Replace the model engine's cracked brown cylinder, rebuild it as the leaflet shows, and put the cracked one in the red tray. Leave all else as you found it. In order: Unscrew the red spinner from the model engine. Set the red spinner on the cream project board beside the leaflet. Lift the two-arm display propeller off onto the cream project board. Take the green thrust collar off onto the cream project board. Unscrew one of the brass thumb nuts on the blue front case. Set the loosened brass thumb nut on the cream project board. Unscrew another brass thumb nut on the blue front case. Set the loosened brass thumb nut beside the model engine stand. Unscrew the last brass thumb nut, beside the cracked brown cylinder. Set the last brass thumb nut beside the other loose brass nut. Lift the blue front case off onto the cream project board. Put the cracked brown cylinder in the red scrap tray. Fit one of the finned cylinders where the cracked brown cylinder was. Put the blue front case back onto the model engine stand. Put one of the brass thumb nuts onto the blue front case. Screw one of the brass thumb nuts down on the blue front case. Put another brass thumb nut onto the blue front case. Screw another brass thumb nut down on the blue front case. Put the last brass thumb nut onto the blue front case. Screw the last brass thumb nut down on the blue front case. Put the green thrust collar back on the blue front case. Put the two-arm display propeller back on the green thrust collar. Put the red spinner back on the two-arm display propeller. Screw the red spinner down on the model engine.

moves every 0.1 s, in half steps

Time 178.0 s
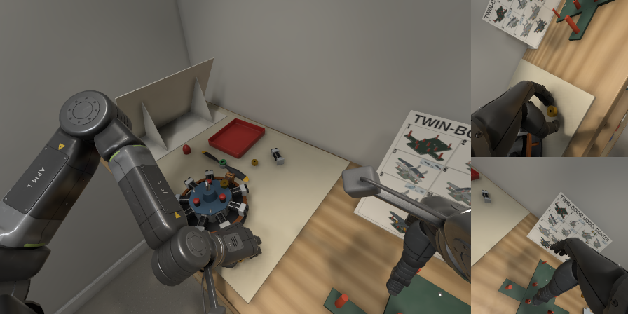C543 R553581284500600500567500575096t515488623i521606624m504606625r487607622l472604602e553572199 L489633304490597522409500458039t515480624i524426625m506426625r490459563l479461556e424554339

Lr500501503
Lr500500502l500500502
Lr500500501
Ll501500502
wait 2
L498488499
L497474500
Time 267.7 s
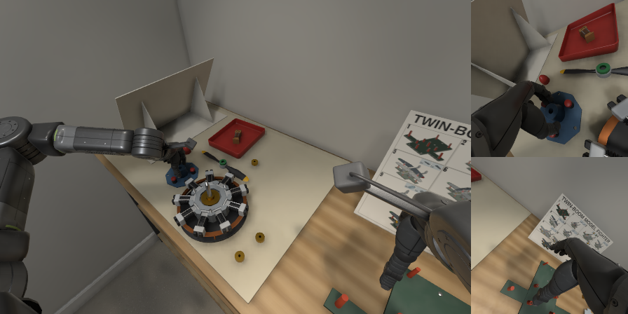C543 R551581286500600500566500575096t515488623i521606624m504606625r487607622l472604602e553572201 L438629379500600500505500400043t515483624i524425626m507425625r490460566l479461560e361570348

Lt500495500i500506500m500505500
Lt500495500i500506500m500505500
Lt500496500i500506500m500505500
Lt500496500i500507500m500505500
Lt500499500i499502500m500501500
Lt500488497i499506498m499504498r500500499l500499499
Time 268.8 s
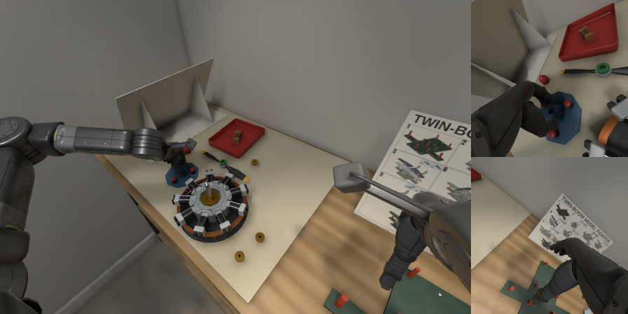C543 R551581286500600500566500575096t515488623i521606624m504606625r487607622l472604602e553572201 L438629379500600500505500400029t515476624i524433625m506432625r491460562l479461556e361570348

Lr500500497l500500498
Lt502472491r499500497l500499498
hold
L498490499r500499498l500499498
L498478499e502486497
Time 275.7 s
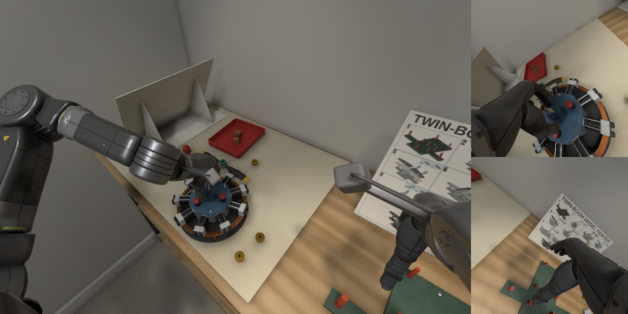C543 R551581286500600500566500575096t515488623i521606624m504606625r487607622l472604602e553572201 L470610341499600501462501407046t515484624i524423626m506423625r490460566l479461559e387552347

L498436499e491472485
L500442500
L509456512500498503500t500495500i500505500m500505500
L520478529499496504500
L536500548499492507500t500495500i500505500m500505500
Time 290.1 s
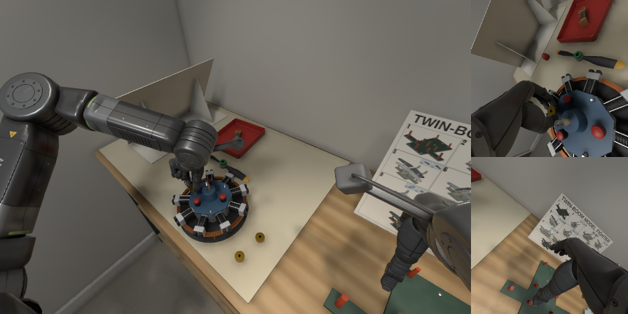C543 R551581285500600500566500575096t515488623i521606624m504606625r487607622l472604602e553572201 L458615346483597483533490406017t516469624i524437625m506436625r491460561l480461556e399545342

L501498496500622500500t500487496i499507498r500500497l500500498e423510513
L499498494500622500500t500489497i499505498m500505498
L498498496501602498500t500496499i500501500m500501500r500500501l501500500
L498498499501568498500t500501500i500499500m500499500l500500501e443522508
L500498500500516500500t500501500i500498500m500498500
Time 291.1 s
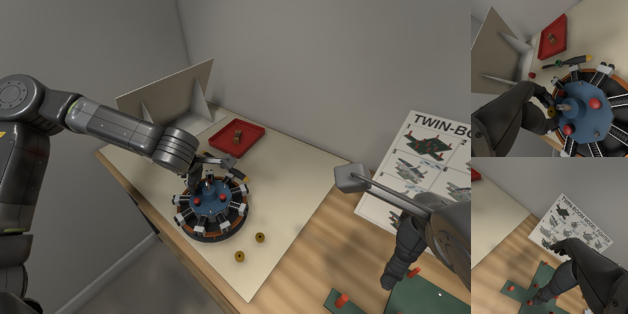C543 R552582286500600500566500575096t515488623i521606624m504606625r487607622l472604602e553572201 L458615346481597488510489401025t516473624i524433625m506433625r491460561l479461555e394545343

L493498502500374500500t499495500i500504500m500504500
L493498502500378500500t499497500m500504500l500500503e549506496
L493498502500400500500t500502500m500505500
L494498501500426500500t501500500i499500500m500499500
L496500499500460500500t501494499i499502500m500502499
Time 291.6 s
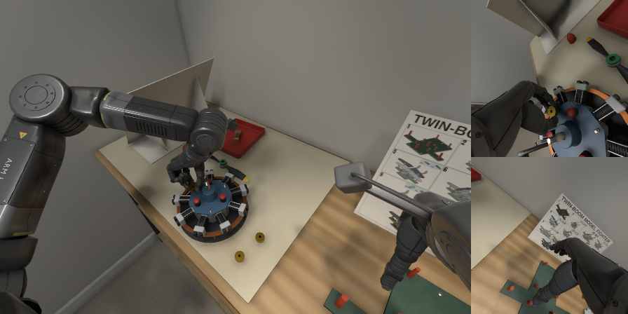C543 R551581285500600500566500575096t515488623i521606624m504606625r487607622l472604602e553572201 L458615347498597477586489449021t515472624i524437625m506436626r490459566l479461559e405546342

Lt501488497i499504499m500505498r500500497l501500498
Lt501485496i499506498m500507497l501500497
Lt501489497i499505498m499506498r500500497
Lr500500497l501500497
L498498499500514500500t501492498i500504499
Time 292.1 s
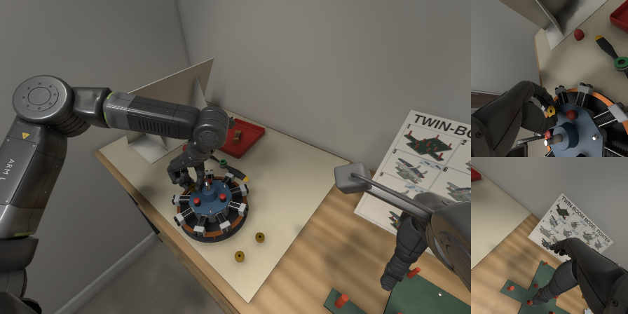C543 R551581285500600500566500575096t515488623i521606624m504606625r487607622l472604602e553572200 L458615347500597477589490455017t515469624i523437625m506436625r490460562l479461557e405546342

L498498499500536500500m500505498r500500497l500500498
L500498497500566500500r500499497l500500498e490492497
L502498497500598500500l500500498
L502498497500618500500t498491498r500499498l500499498
L501498496500624500500t498490497i499504499r500499498e443498508
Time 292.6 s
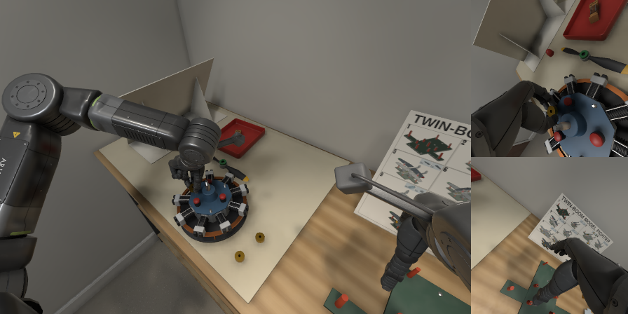C543 R552581285500600500566500575096t515488623i521606624m504606625r487607622l472604602e553572201 L458615346485597482543490410017t516469624i524438625m506437625r490459558l479461553e400545342

L501498496500622500500t499488497i499505499m500506498l500499499
L499498494500624500500t499487496r500499499l500499499e416514513
L498498496498610499500t500493498i500503499m500503499
L498498496501588498500t500501500i500499500m500500499r500500501l500501501
Lt500501500m500499500r500501501l500501501
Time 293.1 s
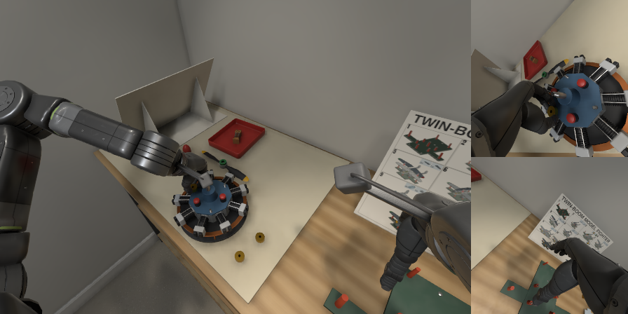C543 R551581285500600500566500575096t515488623i521606624m504606625r487607622l472604602e553572201 L458615346476597500455489411017t516470624i524438625m506437625r490458557l478459552e382549345

L497498500500490500500t499501500i500498500m500498500
L498500503497438500500t499502500i500497500m500497500e550478491
L499500504498402499500t499502500i500497500m500497500
L499498504500382500500t500502500e586474484
L496498502500376500500
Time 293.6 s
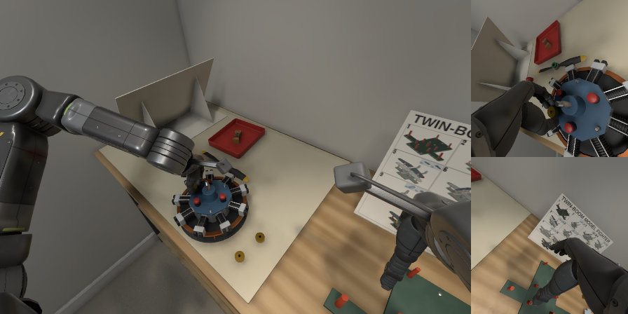C543 R551581286500600500566500575096t515488623i521606624m504606625r487607622l472604602e553572201 L458615346480597490500489401025t516473624i524434625m506433625r490459558l478460552e392546344

L493498502500376500500t499494500i500504500m500504500r500501508l501501507e571494487
L493498502500376500500t499495500
L493498502500390503500t499495500i500504500m500504500
L494498501499412502500t500501500i500499500
L494498501500456500500t502494498i499502499
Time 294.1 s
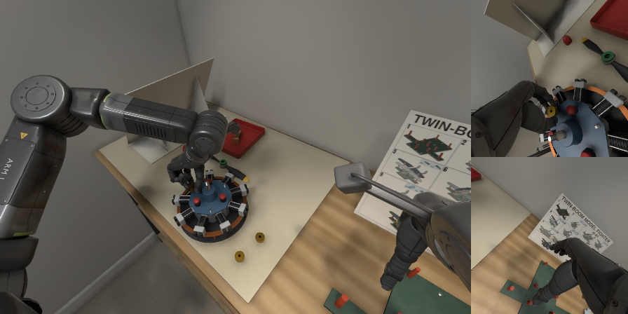C543 R552582286500600500566500575096t515488623i521606624m504606625r487607622l472604602e553572201 L458615346497597477583490445020t514471625i524436625m506436625r490460565l479461559e405547342

L497498500500510500500t503488497i499505499m500503499r500500497l500499498
L501498498501560498500t502490498i499504500m500502499l501500497e491490495
L502498497501598498500t501489497i499503499m500503498r500500497l501499497
L502498497500618500500i499505498m500504498r500500497l501499497
L502498497500624500500t500489497e445498508
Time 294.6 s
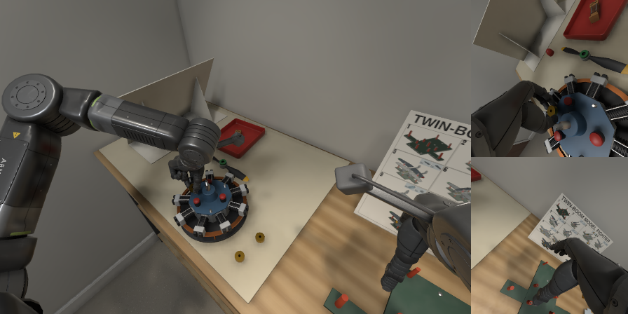C543 R552581285500600500566500575096t515488623i521606624m504606625r487607622l472604602e553572201 L458615346486597482544490411018t516469624i523436625m506436625r490460562l479460556e400546342

L500498497500624500500t500488496i499506498m500505498r500500497l500500498
L499498494501626498500t501486496i500506498r500500497l500500498e416514513
L498498496501612498500t500493498i500503499m500502499r500500499l500500499
L500496497500588500500t500500501i500499500m500499500r500500502l500500501
Lt500501500r500500502
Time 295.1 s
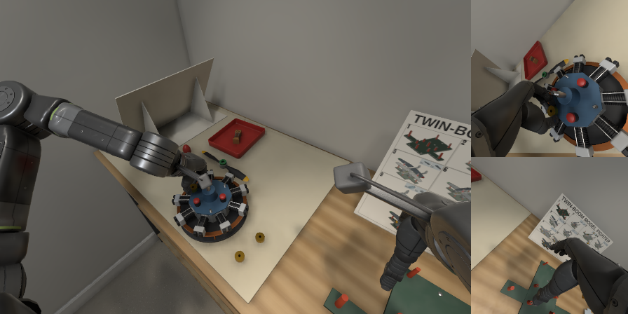C543 R551581285500600500566500575096t515488623i521606624m504606625r487607622l472604602e553572201 L458615346477597502450490414019t516471625i524436625m506437625r491460559l479460554e382549345

L500498500498490499500t500501500i500498500m500498500
L499500502498438499500t499501499i500497500m500497500e547480492
L499500504500402500500t499502499m500497500
L498498503500382500500e586474484
L495498503500376500500
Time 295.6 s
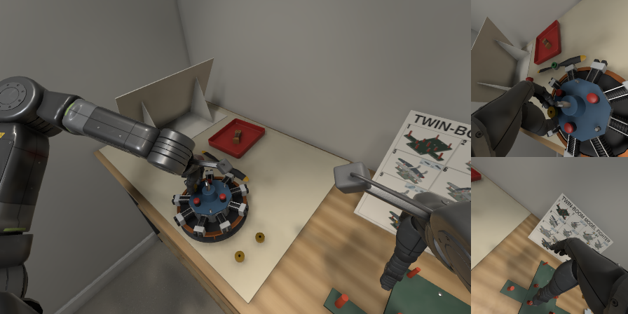C543 R551582286500600500566500575096t515488623i521606624m504606625r487607622l472604602e553572201 L458615347478597492489489401025t515473624i524433625m506433625r491460561l479460555e393546344

L493496502502376501500t500496501i500503501m500504501r499500506l500501505
L493498502502376501500e557504492
L494498501500390500500t500495500i500504500m500504500
L494498501500412500500t500494500i500506500m500501500
L496498499500456500500t501495499i500503499m500502499
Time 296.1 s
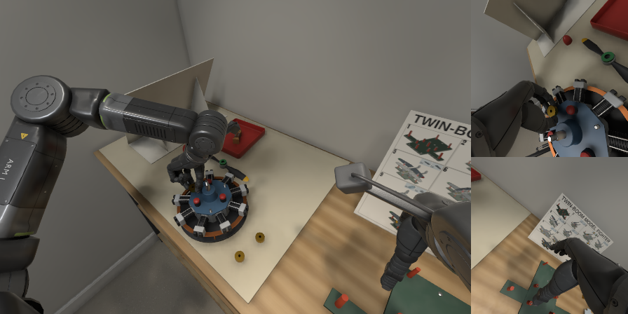C543 R552582286500600500566500575096t515488623i521606624m504606625r487607622l472604602e553572201 L458615347497597477583490445020t514471625i524436626m506436626r490460566l478461560e404547342

L498498499500510500500t502490497i499505498m500505498r500500498l501500498
L501498498500560500500t503484495i499507497m500507497r500500497e491492498
L501498498500598500500m500507497l501499497
L501498498500618500500t501490497i499506498m500504498r500500497e459492503
L502498497500624500500i498507498r500500497l501500497
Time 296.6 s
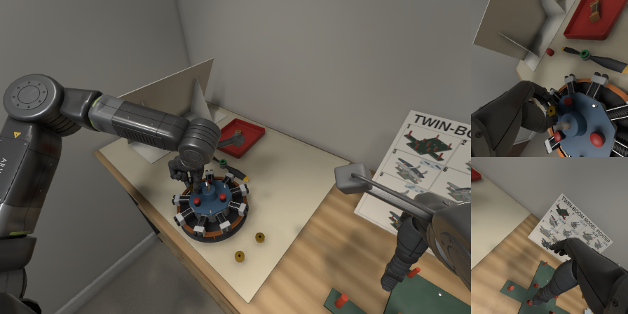C543 R551581285500600500566500575096t515488623i521606624m504606625r487607622l472604602e553572201 L458615346485597482544490411017t515469625i524437625m506438625r490460563l479460557e400546343

L502498497500624500500t501488496m500504498r500500497l500500498e430506511
L501498496498624499500t501486496i499508498m500505498r500500497l500500498
L499496494501610498500t501493498i500504499m500502499r500500499e416522513
L499496494501590498500t501500500i500499500m500499500r500500502l500500501
Lt500501500r500500502
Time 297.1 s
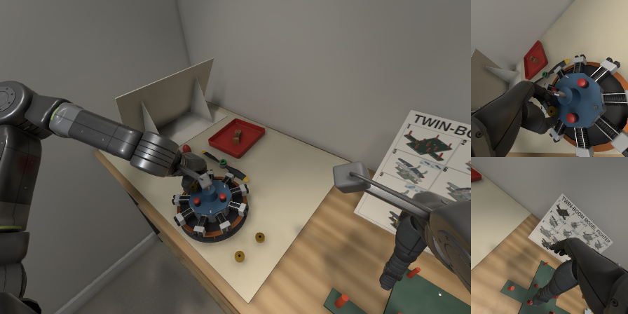C543 R551581286500600500566500575096t515488623i521606624m504606625r487607622l472604602e553572201 L458615346477597502450490414019t516471624i524436625m506438625r490460560l478460554e381550345

L500498500500492500500t499501500i500498500m500498500
L499498502500438500500t499502500i500498500m500498500e549480493
L499500504497400500500t499502500i500497500m500497500
L498498503500382500500t500503500m500497500e585476486
L496498502500376500500
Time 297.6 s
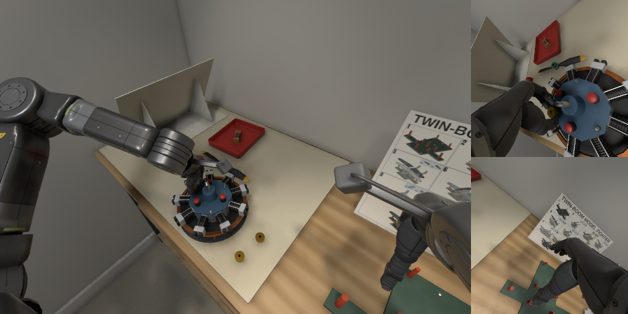C543 R552581286500600500566500575096t515488623i521606624m504606625r487607622l472604602e553572201 L458615346479597489499489401026t515474625i524433625m506434625r490460562l478460556e392547344

L493496502502376501500t500493500i500505500m500504501r500500504l501501504e571494487
L492500504499374502500t500493500m500504501
L493498502500388500500t500493500i500505500m500504500e542506495
L494498501500414500500t501498500i500501500m500501500
L496498499500444500500t501493498i499502499m500504498
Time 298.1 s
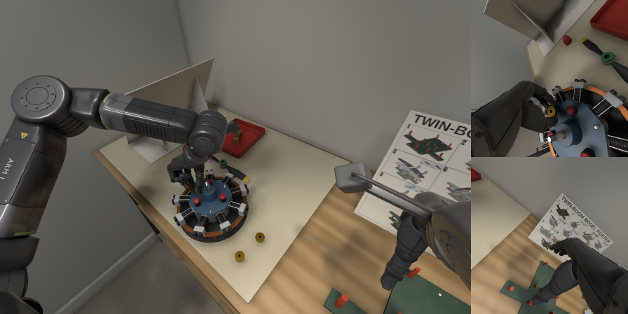C543 R552581286500600500566500575096t515488623i521606624m504606625r487607622l472604602e553572201 L458615347497597477583489444019t514470625i524437626m506435626r490460566l479461559e404547342

L496498499500472500500t502488496i499505498m500507497r500500497l500500498
Lt502484495i499507498m500508497l501500497
Lr500500497
L498496499500502500500m500508497r500500497l501499497
L498496499500506500500r500500497
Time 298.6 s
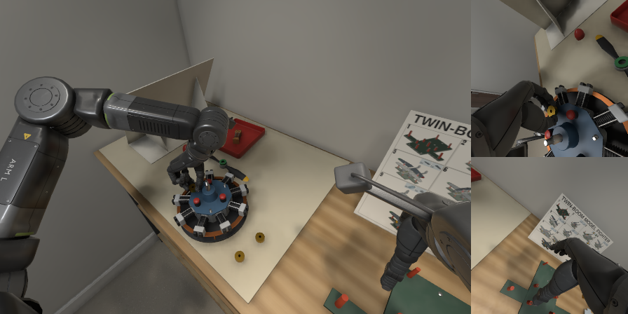C543 R551581285500600500566500575096t515488623i521606624m504606625r487607622l472604602e553572201 L458615347500597477589490455017t515469624i524438625m506437625r490460562l479461556e405547343

L498498499500524500500r500500497l500500498
L500498500500550500500t501490497i499504499m500506498r500500497l500500498
L501496498500584500500l500500498e484490498
L502498497500608500500r500499498l500499498
L502498497500622500500t500489497
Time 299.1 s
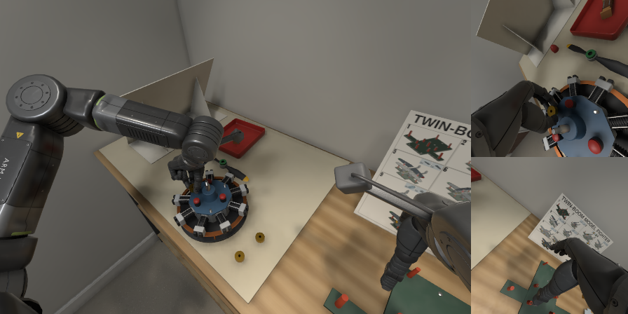C543 R551581285500600500566500575096t515488623i521606624m504606625r487607622l472604602e553572201 L458615346487597480553490416017t516469624i524437625m506437626r490460558l479460553e401546343

L502498497498624499500t500488496i499506498r500499499l500499499e436504510
L501498496498626499500t500486496m500507497r500499499l500499499
L499498494501620498500t500489497i499505499m500505498e413518513
L499496494501598498500t500496499i500501500m500502499
L498496496500570500500t500501500i500499500m500499500r500501501l500501501
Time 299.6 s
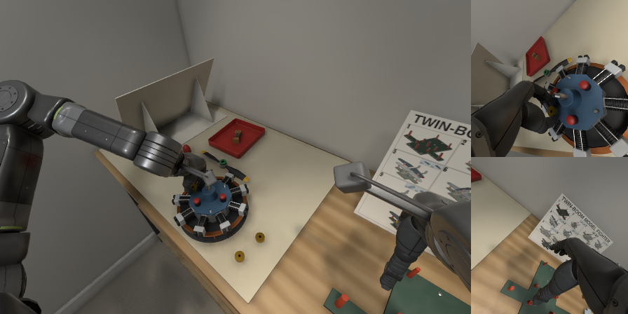C543 R551581286500600500566500575096t515488623i521606624m504606625r487607622l472604602e553572201 L458615346477597501455490411018t516470625i524438625m506437625r491459557l478459551e383549345

L498498499500516500500t500501500i500498500m500498500
L499498502500464500500t499501500i500497500m500498500
L500498503500418500500t499502500i500497500m500497500e567474489
L499498504500392500500t500504500i500496500m500496500
L498498503500378500500e585478483
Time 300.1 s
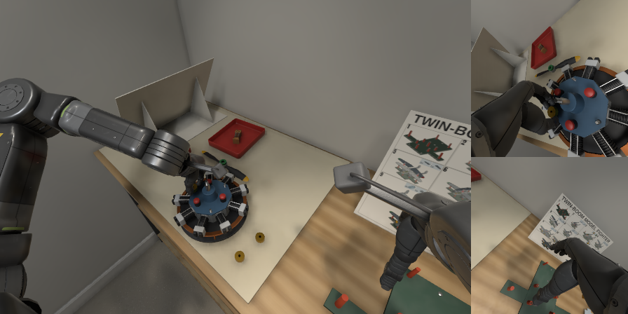C543 R551582286500600500566500575096t515488623i521606624m504606625r487607622l472604602e553572201 L458615347478597492488490401025t515474625i524434625m506433625r491460558l478460552e390547345

L495498503500374500500t500495500i499504500m500504500r499500508l501501507
L493498502500376500500t499493500
L492498501500380500500t499493500i500505500m500505500e548504494
L493498499499402502500t500498500i500501500m500501500
L494498501500432503500t502493498i499503499m500503499
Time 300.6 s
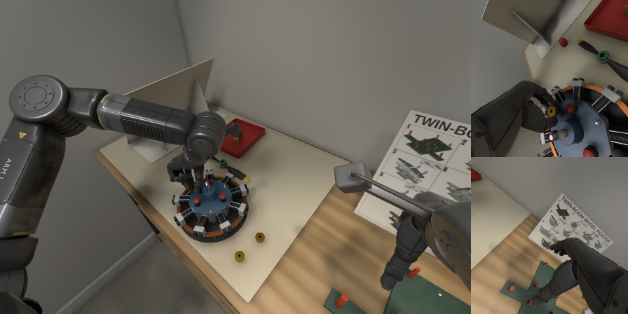C543 R551581286500600500566500575096t515488623i521606624m504606625r487607622l472604602e553572201 L458615346496597477579489440020t514471625i524436626m506436626r490460566l479461559e404546342

L497500500500484500500t503487496i499506498m500505498r500500497l500500498
L500498500500534500500t503486495m499506497l501500497
L501498498501582498500t503489497i499504499m499505498
L501498498501608498500t501490497r500500497l501499497e468494502
L502498497500624500500
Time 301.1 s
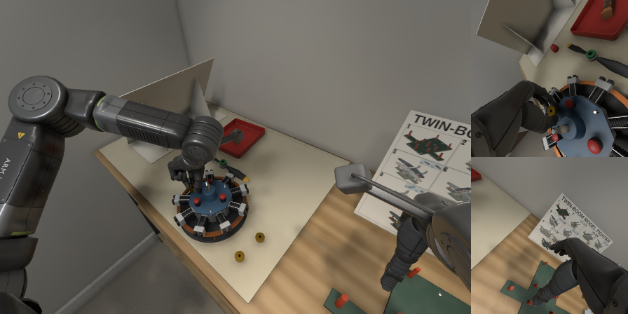C543 R551581285500600500566500575096t515488623i521606624m504606625r487607622l472604602e553572201 L458615346488597480554490416018t516469624i523437625m506437625r490460562l479461556e401547343

L502498497500626500500t500488496i500506498r500500497l500500498e438500507
L501498496500624500500t500487496r500499497l500500498
L499498494500620500500t501489497i500505498r500500498
L498496496500600500500t500496499i499501500m500501499r500500501l501500500e422524512
L500496497501570498500t500501500i499499500m500499500l500500501
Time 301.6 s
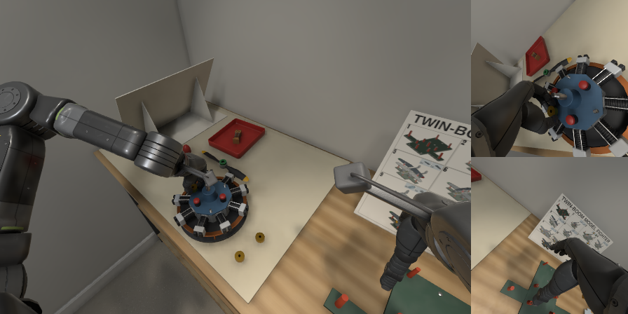C543 R551581285500600500566500575096t515488623i521606624m504606625r487607622l472604602e553572201 L458615346476597499462490408017t516470624i524438625m506437625r490460559l479460553e383550346

L498496499501516498500t500501500i499498500m500498500
L499500502498464499500t500501500i500497500m500497500l500500501
L500500503497420500500t500501499i500497500m500497500e566478491
L499498504499392502500t500502499i500497500m500497500
L498496503502378501500t500502500e586478484
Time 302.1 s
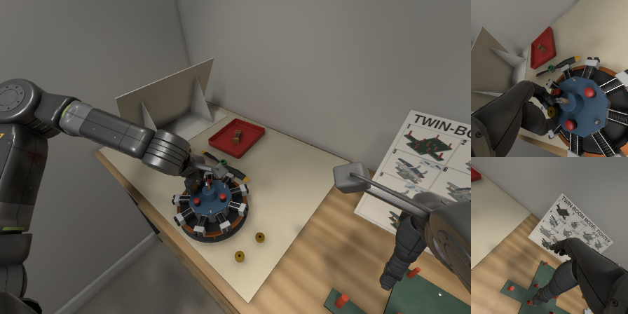C543 R551582286500600500566500575096t515488623i521606624m504606625r487607622l472604602e553572201 L458615347478597492488489401025t516473624i523433625m506433625r490460560l479460555e390548345

L493498502500374500500t499498500i501502500m501502500r500500506l500501505
L492498501500374500500t499496500i501504500m501504500e561498490
L492500501500380500500t499496500
L494498501502400501500t500496500i500504500m500504500
L494498501500430500500t500499500i500499500m500499500
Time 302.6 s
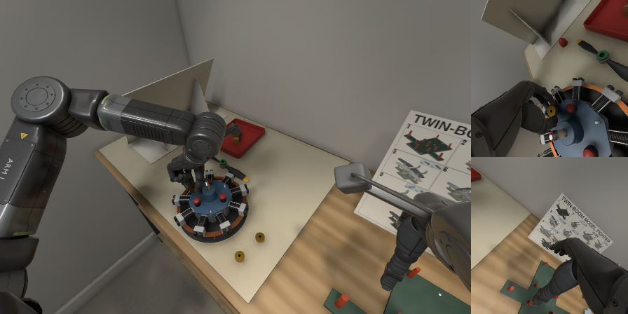C543 R552582286500600500566500575096t515488623i521606624m504606625r487607622l472604602e553572201 L458615346495597477579490440020t515471624i524436625m507436625r490460566l478461560e404548343

L497498500500484500500t501496499i499502499m500501499r500500499l501500499
L500498500500536500500t502490497i499504498m500504498r500500497l501499498e497494498
L501498498500582500500t502486496i499506498m499507497l501500497
L502498497500610500500m499506498r500500497l501500497
L502498497500622500500i499507499r500500497l501500497e452496506
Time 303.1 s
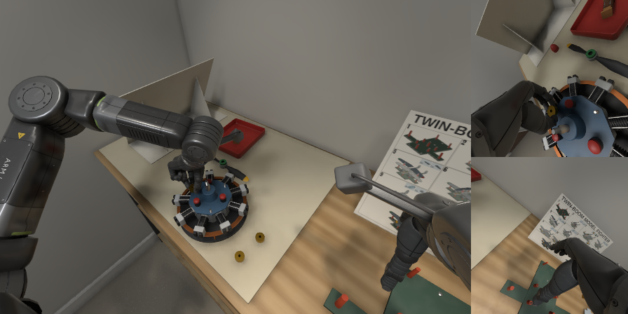C543 R551581285500600500566500575096t515488623i521606624m504606625r487607622l472604602e553572201 L458615346488597480553490416018t515469624i524436625m506438624r490460563l479461557e401547343

L502498497500624500500t500488497r500500497
L501498496500624500500r500500497l500500498e423508511
L499498494500620500500t500491498i499505499m500503499
L499498494501600498500t500496499i500501500m500501500r500500501l501500500
L498498496501570498500t501500500i500499500m500499500l500500501
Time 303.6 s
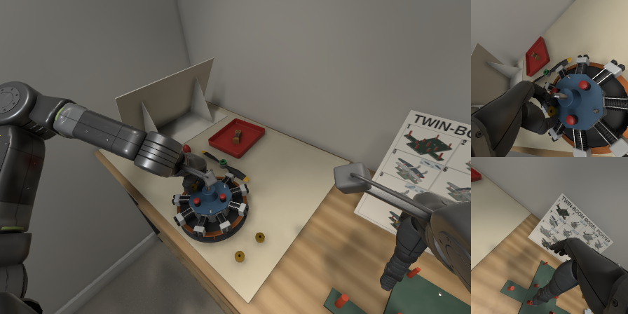C543 R551581285500600500566500575096t515488623i521606624m504606625r487607622l472604602e553572201 L458615346477597501455490411018t515470624i524437625m506438625r490460560l479461554e383550346

L498498499500516500500t500501500i500498500m500498500e484500500
L499498502497464500500t500501500i500498500m500498500l500500501
L500498503498418499500t500502500i500497500m500497500
L499500504500390500500e583478489
L498498503502378501500
